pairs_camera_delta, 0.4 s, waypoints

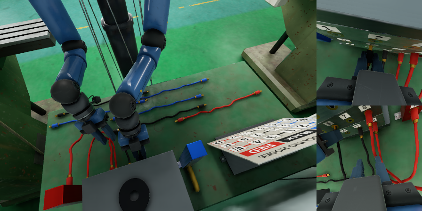R -192 128 542, 40 76 51, -91 40 11, 30. L -64 188 522, 18 85 50, -96 27 -11, 15. Base. Camera 667, -4 -50 -87

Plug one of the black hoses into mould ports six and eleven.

R: position x=+0 y=+0 z=+0 | L: position x=+7 y=+19 z=-12 rotation rx=-0.1 ry=-0.1 rz=-0.1 grip=-15 | base forward=+0 left=+0 turn_left=+0.0
